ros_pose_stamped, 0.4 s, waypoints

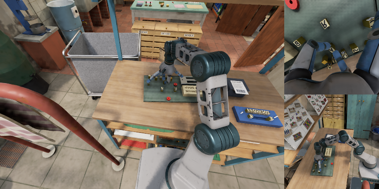R 632 100 45, 1 0 -100, 94 35 1, 17, tips 0 -18 157, 126 0 136, 0 18 158, -126 0 136. Base. Camera 14 174 651, 60 9 -79, 15 -99 0
pose: {position: {x: 0.6317, y: 0.1002, z: 0.0448}, orientation: {x: 0.571, y: 0.821, z: 0.003, w: 0.006}}
gripper: {position: 0.0166}
thumb: {thumb_x: 0.0000, thumb_y: -0.0177, thumb_z: 0.1574}
index: {index_x: 0.1256, index_y: 0.0000, index_z: 0.1361}
middle: {middle_x: 0.0000, middle_y: 0.0180, middle_z: 0.1575}
ring: {ring_x: -0.1260, ring_y: 0.0000, ring_z: 0.1362}
base: {forward: 0.0000, left: 0.0000, turn_left: 0.000}

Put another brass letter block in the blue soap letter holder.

gripper: {position: 0.0000}
thumb: {thumb_x: 0.0000, thumb_y: -0.0110, thumb_z: 0.1555}
index: {index_x: 0.1266, index_y: 0.0000, index_z: 0.1346}
middle: {middle_x: 0.0000, middle_y: 0.0081, middle_z: 0.1538}
ring: {ring_x: -0.1272, ring_y: 0.0000, ring_z: 0.1349}
